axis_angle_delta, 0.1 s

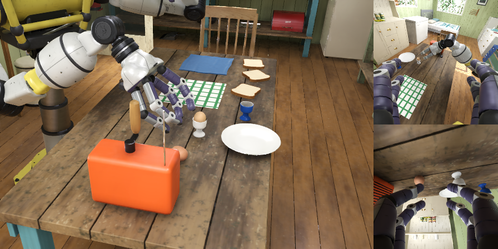R 1014 -99 873, 65 23 -73, -30 95 4, 67, tips 29 -47 234, 29 46 235, -29 47 235, -29 -47 235. L 575 165 1174, 67 -62 -40, -64 -76 11, 202, tips 29 117 235, 29 -117 234, -29 -117 234, -29 117 234. Camera 1715 -846 1427, -57 65 -50, 74 67 2

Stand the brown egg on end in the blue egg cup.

right position: 2.3 -2.8 -0.3; rotation: -0.19 0.56 -0.81 9.3; gripper: 6.8; thumb: 0.0 0.0 0.0; index: 0.0 0.0 0.0; middle: 0.0 0.0 0.0; ring: 0.0 0.0 0.0
left position: 0.0 0.0 0.0; rotation: -0.34 0.28 -0.90 0.1
